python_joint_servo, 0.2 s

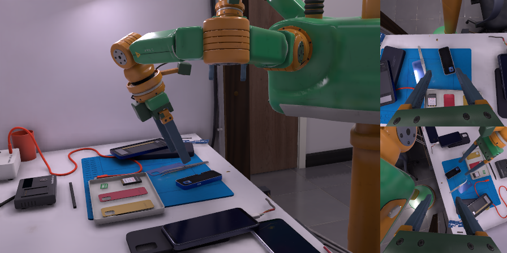R joints 135 6 -95 100 142 -59 152, 221 115 965, -12 41 -91, 92 40 6, 62. L joints 1 100 -4 102 120 -93 62, 248 309 836, -21 -32 -93, -78 63 -4, 62. Torso joints 668. Camera -177 1004 1106, 48 -84 -26, -88 -48 -5
right.servo_j([2.356, 0.105, -1.663, 1.746, 2.486, -1.037, 2.658])
right.gripper.move(0.062)
left.servo_j([0.009, 1.747, -0.065, 1.787, 2.090, -1.624, 1.081])
left.gripper.move(0.062)
torso.move(0.668)

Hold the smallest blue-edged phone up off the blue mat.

right.servo_j([2.391, 0.102, -1.733, 1.832, 2.484, -0.856, 2.840])
left.servo_j([0.058, 1.758, -0.177, 1.733, 2.131, -1.594, 1.121])
